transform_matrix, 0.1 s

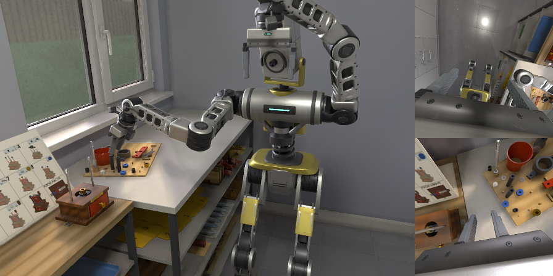R 312 -601 162, 1 -49 -87, -100 0 -1, 33. L 403 13 485, 0 0 -100, 0 -100 0, 110. Base. Camera 1306 192 624, -88 -35 -33, -36 93 -3
right matrix: 0.000 -1.000 0.008 0.312 -0.873 -0.004 -0.488 -0.601 0.488 -0.007 -0.873 0.162; gripper: 0.033
left matrix: 1.000 0.000 0.000 0.403 0.000 -1.000 -0.001 0.013 0.000 0.001 -1.000 0.485; gripper: 0.110
base: 0.000 0.000 0.000

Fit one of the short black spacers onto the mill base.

right matrix: 0.001 -1.000 0.004 0.270 -0.875 -0.003 -0.483 -0.603 0.483 -0.003 -0.875 0.125
